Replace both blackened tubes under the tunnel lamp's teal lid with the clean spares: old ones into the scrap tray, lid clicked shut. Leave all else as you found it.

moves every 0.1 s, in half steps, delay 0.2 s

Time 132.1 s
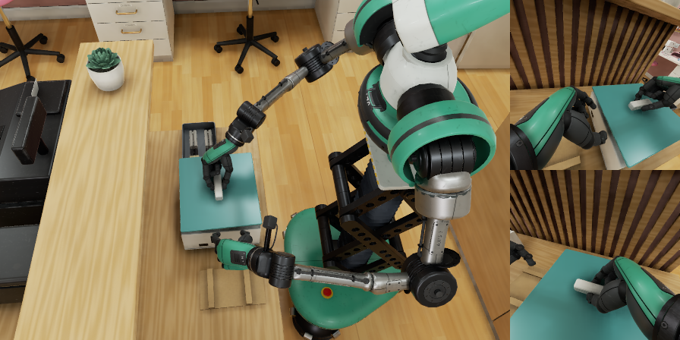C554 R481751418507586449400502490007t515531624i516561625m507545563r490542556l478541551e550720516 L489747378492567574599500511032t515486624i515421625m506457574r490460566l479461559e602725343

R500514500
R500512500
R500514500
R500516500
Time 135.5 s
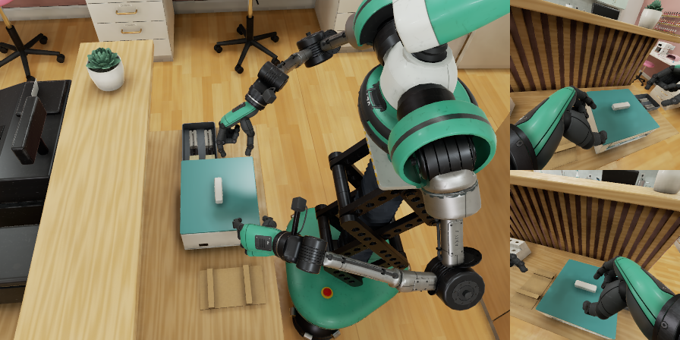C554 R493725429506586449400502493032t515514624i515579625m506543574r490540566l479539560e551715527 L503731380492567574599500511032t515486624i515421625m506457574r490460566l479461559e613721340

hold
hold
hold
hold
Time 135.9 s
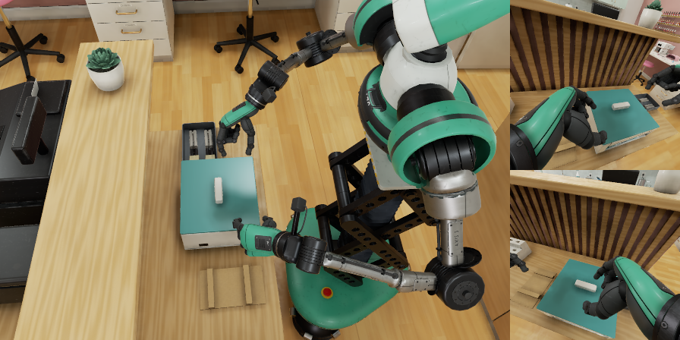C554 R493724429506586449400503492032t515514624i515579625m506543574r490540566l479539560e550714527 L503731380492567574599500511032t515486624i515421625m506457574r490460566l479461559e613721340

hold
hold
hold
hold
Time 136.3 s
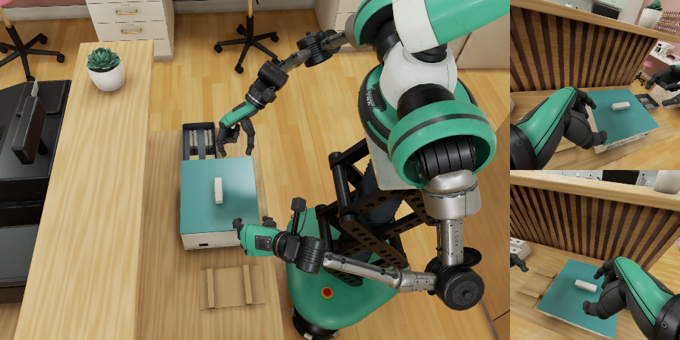C554 R493724429506586449400503492032t515514624i515579625m506543574r490540566l479539560e550714527 L503731380492567574599500511032t515486624i515421625m506457574r490460566l479461559e613721340

done
